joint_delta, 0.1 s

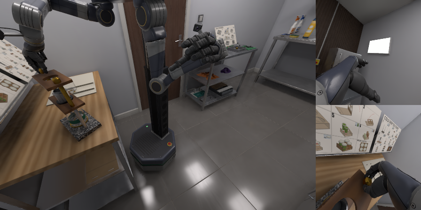R joints 17 107 -104 88 81 -104 135, 503 -137 1179, 0 -1 -100, 37 -93 1, 18, tips 14 30 124, 24 62 125, 6 63 125, -11 43 56, -22 41 51. L joints 89 11 19 113 101 -93 -10, 239 478 1281, 92 -28 -26, -38 -63 -67, 96, tips 15 12 123, 21 -106 124, 4 -106 125, -13 -107 122, -28 -104 102. Torso joints 744. Base. Camera 497 667 1385, -53 -58 -62, -71 70 -5

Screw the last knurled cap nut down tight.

R505502502507492510472486t501503500i500499500m500499500r501499500l500500500 L499500499500499501499500 B500500500
